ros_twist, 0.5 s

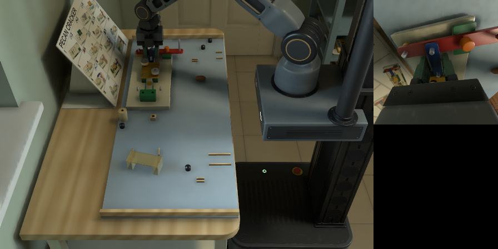R 562 -222 64, -1 1 -100, -100 0 1, 30. Base. Camera 375 1151 1025, 3 -71 -70, -100 -2 -2

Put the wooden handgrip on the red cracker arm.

twist: {linear: {x: 0.003, y: 0.014, z: 0.060}, angular: {x: 0.00, y: 0.00, z: 0.00}}
gripper: {position: 0.042}
cmd_vel: {linear: {x: 0.000, y: 0.000}, angular: {z: 0.000}}
